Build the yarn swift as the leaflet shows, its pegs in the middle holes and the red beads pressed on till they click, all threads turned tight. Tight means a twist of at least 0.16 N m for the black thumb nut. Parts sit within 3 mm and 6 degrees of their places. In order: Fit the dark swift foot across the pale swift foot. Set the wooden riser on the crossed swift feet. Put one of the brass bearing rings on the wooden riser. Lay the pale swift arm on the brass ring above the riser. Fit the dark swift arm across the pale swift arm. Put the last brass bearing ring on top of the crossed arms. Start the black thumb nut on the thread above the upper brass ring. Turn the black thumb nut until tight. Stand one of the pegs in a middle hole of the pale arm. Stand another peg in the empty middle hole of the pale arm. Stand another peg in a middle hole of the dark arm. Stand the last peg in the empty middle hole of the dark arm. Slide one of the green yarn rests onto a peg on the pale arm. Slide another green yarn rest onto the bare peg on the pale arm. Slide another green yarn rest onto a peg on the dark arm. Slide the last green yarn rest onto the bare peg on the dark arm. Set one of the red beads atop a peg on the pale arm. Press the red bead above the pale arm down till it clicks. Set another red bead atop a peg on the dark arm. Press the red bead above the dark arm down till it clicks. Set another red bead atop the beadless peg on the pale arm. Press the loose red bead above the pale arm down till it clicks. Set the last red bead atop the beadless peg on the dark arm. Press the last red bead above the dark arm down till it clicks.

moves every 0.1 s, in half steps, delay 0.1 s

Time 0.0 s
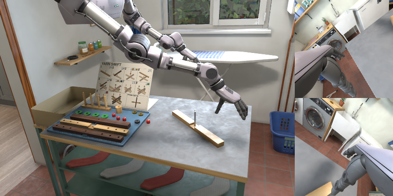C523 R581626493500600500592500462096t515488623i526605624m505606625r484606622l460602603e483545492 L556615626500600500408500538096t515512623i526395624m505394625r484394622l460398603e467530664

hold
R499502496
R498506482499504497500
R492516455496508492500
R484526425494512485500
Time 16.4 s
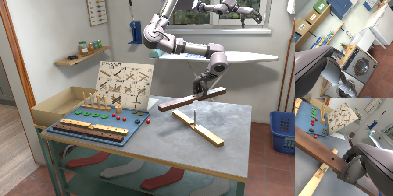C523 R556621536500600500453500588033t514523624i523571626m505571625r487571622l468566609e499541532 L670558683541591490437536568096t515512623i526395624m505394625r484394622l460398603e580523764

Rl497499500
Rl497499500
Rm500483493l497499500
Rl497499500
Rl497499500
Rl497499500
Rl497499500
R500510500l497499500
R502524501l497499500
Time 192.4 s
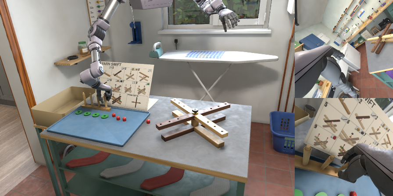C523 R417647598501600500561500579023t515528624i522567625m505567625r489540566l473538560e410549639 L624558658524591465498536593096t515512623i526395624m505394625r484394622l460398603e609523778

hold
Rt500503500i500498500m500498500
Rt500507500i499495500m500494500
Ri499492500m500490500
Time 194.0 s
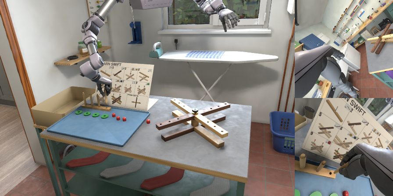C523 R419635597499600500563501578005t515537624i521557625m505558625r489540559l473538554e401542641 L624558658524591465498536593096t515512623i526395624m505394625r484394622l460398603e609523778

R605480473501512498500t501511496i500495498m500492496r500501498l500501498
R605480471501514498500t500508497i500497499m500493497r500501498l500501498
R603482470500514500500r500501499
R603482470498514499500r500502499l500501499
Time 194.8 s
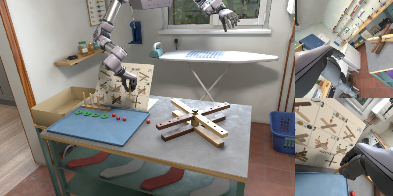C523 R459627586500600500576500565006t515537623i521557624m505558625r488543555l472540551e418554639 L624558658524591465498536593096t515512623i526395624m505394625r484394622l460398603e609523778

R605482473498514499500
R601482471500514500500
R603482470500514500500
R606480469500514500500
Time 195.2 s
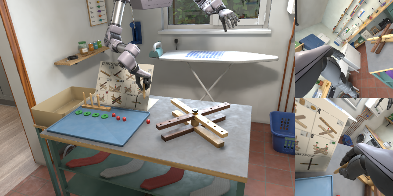C523 R483623579500600500582500557006t515537623i521557624m505558625r488543555l472540551e435561636 L624558658524591465498536593096t515512623i526395624m505394625r484394622l460398603e609523778

R605482471500514500500
R606480469498514499500
R605482471498514499500
R605480471498514499500
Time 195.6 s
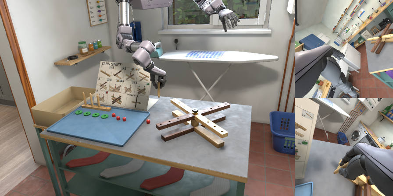C523 R506619573500600499588500548006t515537623i521557624m505558625r488543555l472540551e454563633 L624558658524591465498536593096t515512623i526395624m505394625r484394622l460398603e609523778

R601482471500512500500
R596482472500512500500t501509497i500496498m500493497
R577486478498510499500t501511497i500495498
R554490485498508499500t501513496m500492496
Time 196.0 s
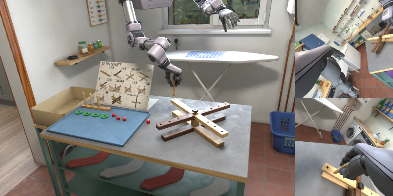C523 R526615567500600499592500540006t515537623i521556624m505558625r488543555l472540551e473560628 L624558658524591465498536593096t515512623i526395624m505394625r484394622l460398603e609523778

R528494493t501511497m500493497
R512496496t500508497i500497499m500494497
hold
hold
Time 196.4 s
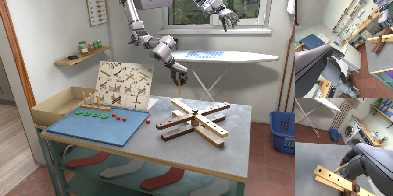C523 R532614565500600499593500538006t515537624i521556624m505558625r488543555l472540551e479558626 L624558658524591465498536593096t515512623i526395624m505394625r484394622l460398603e609523778

hold
hold
hold
R496518501501500498500
R494534500
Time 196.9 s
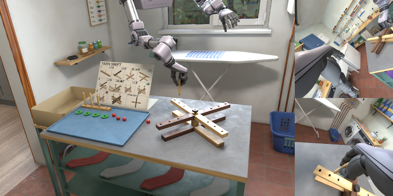C523 R532614565501600499593500538006t515536623i521556624m505558625r488543555l472540551e479558626 L624558658524591465498536593096t515512623i526395624m505394625r484394622l460398603e609523778

R494544500501500496500
R496540499
R496534499499500497500
R498528499
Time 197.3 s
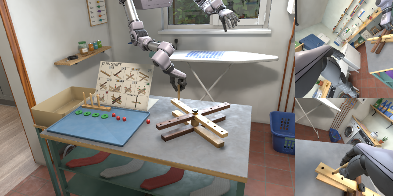C523 R530623565503600500592498538006t515536623i521556624m505558625r488543555l472540551e478557625 L624558658524591465498536593096t515512623i526395624m505394625r484394622l460398603e609523778

R500522500
R500520500
R500520500
R500518500
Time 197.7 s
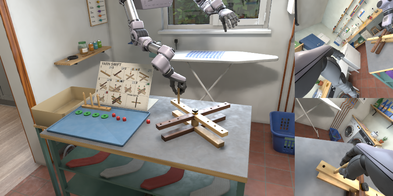C523 R530628565503600499592497538006t515536623i521556624m505558625r488543555l472540551e479556624 L624558658524591465498536593096t515512623i526395624m505394625r484394622l460398603e609523778

R500512500
hold
Rt500510497i500495498m500493497
Rt500508498i500496499m500494498
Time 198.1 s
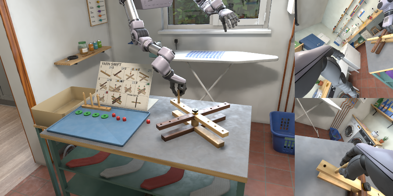C523 R530630565503600499592497538006t515537623i521556624m505558625r488543555l472540551e480556623 L624558658524591465498536593096t515512623i526395624m505394625r484394622l460398603e609523778

hold
hold
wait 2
R502500501
hold
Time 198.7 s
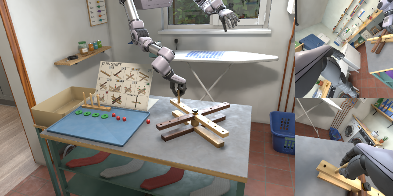C523 R530630565503600499592497538006t515536624i521556624m505558625r488543555l472540551e480556623 L624558658524591465498536593096t515512623i526395624m505394625r484394622l460398603e609523778

hold
hold
Rt500504499i500498499m500497499
Rt501500500i500499500m500499500
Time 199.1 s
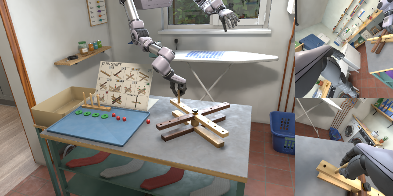C523 R530630565503600499592498538006t515536624i521556624m505558625r488543555l472540551e480556623 L624558658524591465498536593096t515512623i526395624m505394625r484394622l460398603e609523778

Rt500499500i500501500m500501500
Ri500501500
Rt500499500i500502500m500501500
Rm500501500
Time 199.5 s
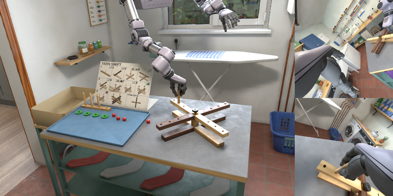C523 R531630565503600499592497538009t515534624i521557624m505559626r488543555l472540551e480556623 L624558658524591465498536593096t515512623i526395624m505394625r484394622l460398603e609523778

Rt500495499i500505500m500506499
Rt500492500i501509501m500509500r500498504l500499504
Rt500492500i501509501m500508500r500497506l501498505
Rr500498507l501498506
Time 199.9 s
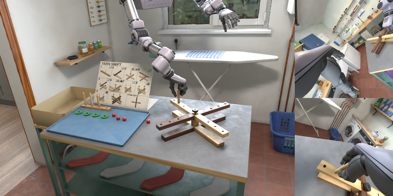C523 R530630565503600499592497538023t515528624i522565625m505567625r488542558l473539554e480556623 L624558658524591465498536593096t515512623i526395624m505394625r484394622l460398603e609523778

Ri500503500r500499506l500499504
Rl500500503
R502486501r500500502
R502464501r500500501
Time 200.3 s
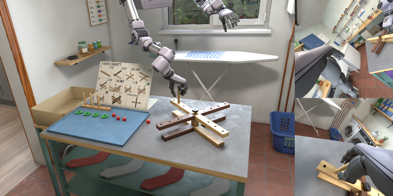C523 R530629565503600499592497538029t515525624i522569625m505569625r489540565l473538559e480556623 L624558658524591465498536593096t515512623i526395624m505394625r484394622l460398603e609523778

R500444500
R498434499
R489438502502498501500
R467448510502494501500
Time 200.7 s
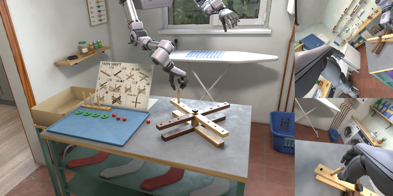C523 R530618565503600499592498538029t515525624i522569625m505569625r489540566l473538559e478558626 L624558658524591465498536593096t515512623i526395624m505394625r484394622l460398603e609523778

R437470518502488501500
R408496528500484500500
R392514532500482500500
R389518534502480501500
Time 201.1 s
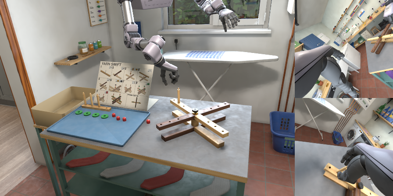C523 R516613569503600499589498546029t515525624i522569625m505569625r489540566l473538559e467561629 L624558657524591465498536593096t515512623i526395624m505394625r484394622l460398603e609523778

R390518532502480501500
R390518532502480501500
R386520535501480503500
R389518534499480502500
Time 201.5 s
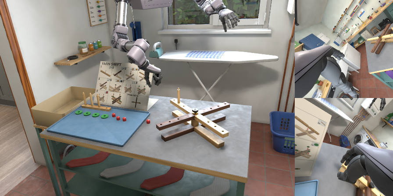C523 R493617576503600500581498558029t515525624i522569625m505569625r489540566l473538559e447562633 L624558658524591465498536593096t515512623i526395624m505394625r484394622l460398603e609523778

R389518534500480500500
R389516534502480501500
R390516532502480501500
R390518532499480502500
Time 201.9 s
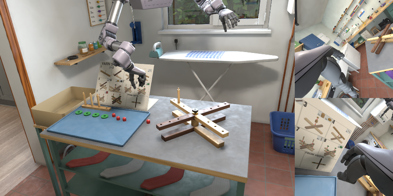C523 R470620584502600500572499570029t515525624i522569625m505569625r489540566l473538559e427558636 L624558658524591465498536593096t515512623i526395624m505394625r484394622l460398603e609523778

R389518534499480502500
R389518534502480501500
R390516532502480501500
R387518533499480502500
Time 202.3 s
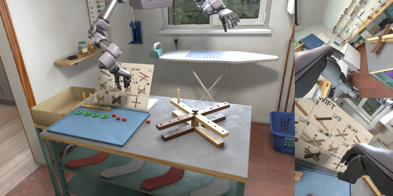C523 R446624590502600501561499579029t515525624i522569625m505569625r489540566l473538559e410549639 L624558658524591465498536593096t515512623i526395624m505394625r484394622l460398603e609523778

R389518534499480502500
R391518534499480502500
R392516532499482502500
R392516532500482500500
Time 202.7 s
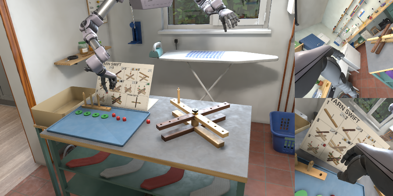C523 R423628597500600500549500587029t515525624i522569625m505569625r489540566l473538559e399540641 L624558657524591465498536593096t515512623i526395624m505394625r484394622l460398603e609523778

R404514528500482500500
R425510523499486502500
R454506516501492503500
R479504505
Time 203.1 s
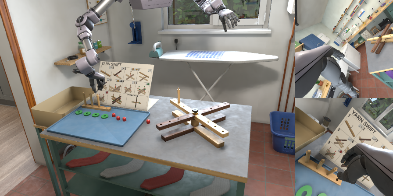C523 R405630603500600500539500592029t515525624i522569625m505569625r489540566l473538559e393534642 L624558658524591465498536593096t515512623i526395624m505394625r484394622l460398603e609523778

R496502501
hold
hold
hold
hold
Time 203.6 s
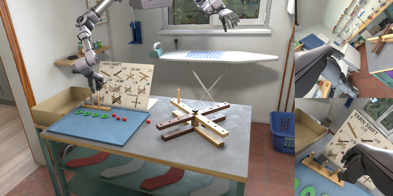C523 R404630603500600500539500592029t515525624i522569625m505569625r489540566l473538559e393534642 L624558658524591465498536593096t515512623i526395624m505394625r484394622l460398603e609523778

hold
R501516498498500499500
R501532496
R503544499
R502546501
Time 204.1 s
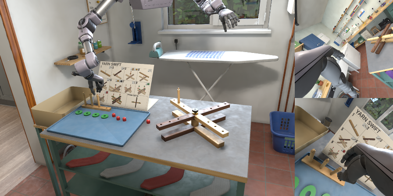C523 R404635603500600500539500592029t515525624i522569625m505569625r489540566l473538559e396537642 L624558658524591465498536593096t515512623i526395624m505394625r484394622l460398603e609523778

R500548500
R500544500
R501536498
R500526500
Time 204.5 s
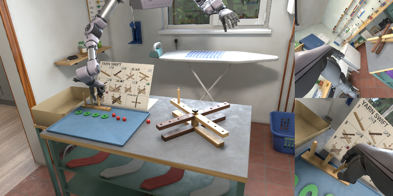C523 R404644603501600500539500592029t515525624i522569625m505569625r489540566l473538559e405546641 L624558658524591465498536593096t515512623i526395624m505394625r484394622l460398603e609523778

R500514500
hold
hold
hold
Rt500502500i500497500m500497500
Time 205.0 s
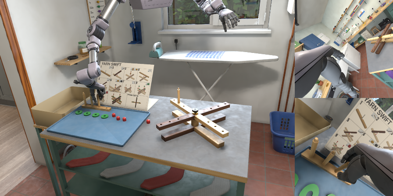C523 R404647603500600500539500592029t515525624i522569625m505569625r489540566l473538559e409548640 L624558658524591465498536593096t515512623i526395624m505394625r484394622l460398603e609523778

Rt500506500i499494500m500493500
Rt500509500i499491500m500490500
R500502500t500510500i500495500m500495500
Rt500503500i500495500m500495500
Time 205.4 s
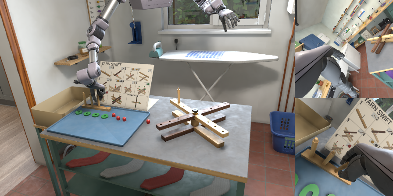C523 R404647603500600500539500592018t515530624i522563625m505563625r489540566l473538559e408548640 L624558658524591465498536593096t515512623i526395624m505394625r484394622l460398603e609523778

Rt500502500i500496500
Rt500502499i500498499m500498499
Rt501509497i500496498m500496497r500500498l500500498
Rt501515495i500494498m500494497r500500497
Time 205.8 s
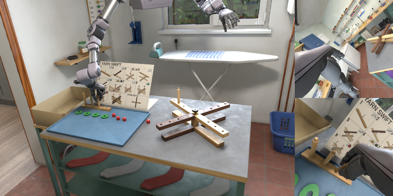C523 R404647603500600500539500592009t515535624i521559625m505558625r489540565l473538559e409549640 L624558658524591465498536593096t515512623i526395624m505394625r484394622l460398603e609523778

Rt501514495i499493498m500493497r500500497l500500497
R500488500r500500497
R500466500i499492497m500493497r500500497l500500498
R499446496r500500497l500500498
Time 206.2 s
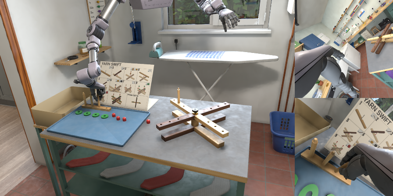C523 R404646603500600500539500592006t515537623i521558625m505558625r489540562l473538556e408548640 L624558658524591465498536593096t515512623i526395624m505394625r484394622l460398603e609523778

R501434490500504500500r500501497l500500498
R512436477500514500500
R523446457501526498500r500501498l500501498
R533452442501534498500
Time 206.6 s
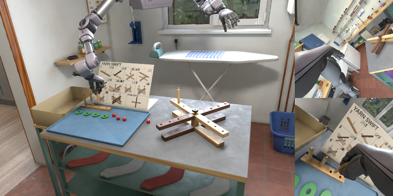C523 R405633600499600499544501590006t515537623i521558625m505558624r488541558l473538554e397538641 L624558658524591465498536593096t515512623i526395624m505394625r484394622l460398603e609523778

R534454433501538498500
R532458437501538498500r500501499l500501498
R532458437500540500500
R532458437500538500500
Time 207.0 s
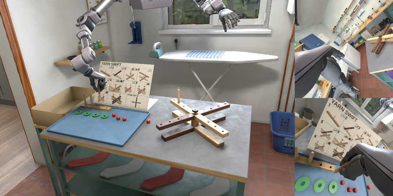C523 R413623586500600500567500574006t515537623i521558625m505558624r488542557l472539551e396533634 L624558658524591465498536593096t515512623i526395624m505394625r484394622l460398603e609523778

R532458437498536499500
R529464447499532497500
R522472461499524497500
R514482473500516500500
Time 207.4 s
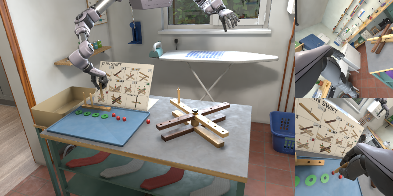C523 R419615574500600500583500556005t515537623i521558625m505558624r488543556l472539551e396530629 L624558658524591465498536593096t515512623i526395624m505394625r484394622l460398603e609523778

hold
hold
hold
R500500500
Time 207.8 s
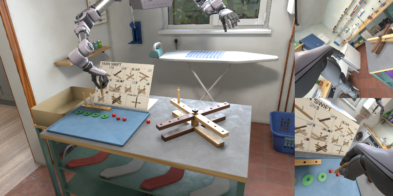C523 R420614572500600500586500552005t515537623i521558625m505558624r488543556l472539551e397529628 L624558658524591465498536593096t515512623i526395624m505394625r484394622l460398603e609523778

B503500503
B510499512
B521498526
B533497539
B543496552
